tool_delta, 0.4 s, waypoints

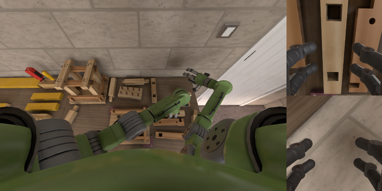R 337 625 486, -38 53 76, -71 -69 13, 63, tips 19 -40 146, 18 39 146, -18 39 146, -18 -40 146. L 204 757 248, 0 100 0, 0 0 -100, 53, tips 19 34 147, 18 -34 146, -18 -34 147, -18 34 146. Base. Head 0 63. Camera 824, 0 89 45, 100 0 0

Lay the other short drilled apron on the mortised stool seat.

R500500500500500500501t500500500i500500500m500500500r500500500 L500499536500500499493t500497499i500504500m500503500r500497500 B500500500
